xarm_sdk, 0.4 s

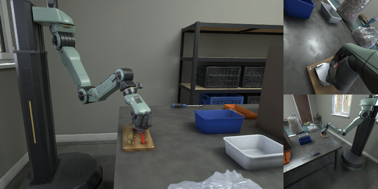R 481 -529 30, -5 8 -100, 46 -88 -9, 0, tips 21 44 128, 25 67 131, 8 53 78, -13 50 70. Base. Camera 315 -1266 361, 22 95 -22, 97 -22 1
arm.set_servo_cartesian([481.3, -529.4, 30.0, -174.6, 0.3, 27.8])
arm.set_gripper_position(0)
arm.move_thumb(21.1, 44.1, 127.7)
arm.move_index(24.5, 67.3, 130.9)
arm.move_middle(7.8, 52.8, 77.6)
arm.move_ring(-13.4, 49.8, 69.5)
base.move(0.0, 0.0, 0.0)

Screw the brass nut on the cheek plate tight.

arm.set_servo_cartesian([479.8, -528.2, 29.2, -175.8, 4.6, -8.8])
arm.move_thumb(23.1, 47.7, 127.1)
arm.move_index(25.8, 63.4, 128.1)
arm.move_middle(7.8, 53.6, 76.4)
arm.move_ring(-13.5, 52.1, 67.8)
